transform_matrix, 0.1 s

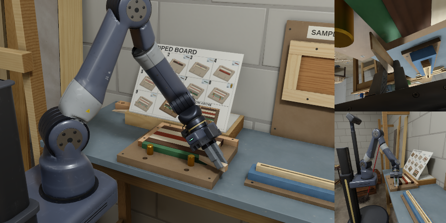R 338 -353 64, -15 -68 -71, 98 -21 -1, 15. Base. Camera -556 -619 601, 83 42 -38, 46 -89 2
matrix: 0.140 0.978 -0.152 0.338 0.700 -0.207 -0.683 -0.353 -0.700 -0.011 -0.714 0.064; gripper: 0.015
base: 0.000 0.000 0.000

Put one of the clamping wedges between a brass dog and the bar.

matrix: 0.131 0.978 -0.162 0.340 0.704 -0.207 -0.680 -0.345 -0.698 -0.025 -0.716 0.051; gripper: 0.000
